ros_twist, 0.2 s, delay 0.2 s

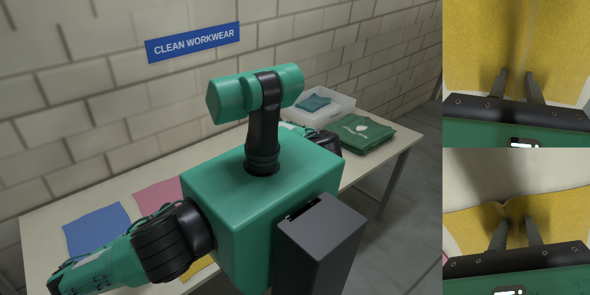R 401 -66 16, 0 2 -100, -100 5 0, 30. L 405 112 15, -1 0 -100, -100 4 1, 30. Base. Camera -309 344 1025, 68 -45 -58, -58 -81 -5

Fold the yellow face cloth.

right_twist: {linear: {x: -0.001, y: 0.003, z: 0.000}, angular: {x: -0.03, y: -0.03, z: 0.00}}
right_gripper: {position: 0.024}
left_twist: {linear: {x: -0.002, y: -0.001, z: 0.000}, angular: {x: 0.03, y: 0.00, z: 0.00}}
left_gripper: {position: 0.025}
cmd_vel: {linear: {x: 0.000, y: 0.000}, angular: {z: 0.00}}
